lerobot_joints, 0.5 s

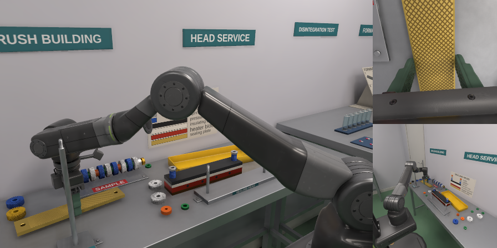R joints -47 69 36 0 75 132, 600 483 806, 0 -1 -100, -100 -9 0, 58. Torso joints 390. Base. Camera -174 582 1283, 80 -51 -30, -54 -84 0
{"j1.pos": -47.0, "j2.pos": 69.0, "j3.pos": 35.6, "j4.pos": -0.2, "j5.pos": 75.5, "j6.pos": 132.1, "grip.pos": 53, "t1.pos": 390.4, "forward.pos": 0.0, "left.pos": 0.0, "turn_left.pos": 0.0}

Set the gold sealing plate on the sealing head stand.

{"j1.pos": -46.2, "j2.pos": 60.9, "j3.pos": 35.6, "j4.pos": -0.1, "j5.pos": 83.6, "j6.pos": 131.3, "grip.pos": 43, "t1.pos": 390.7, "forward.pos": -0.1, "left.pos": 0.0, "turn_left.pos": 0.0}
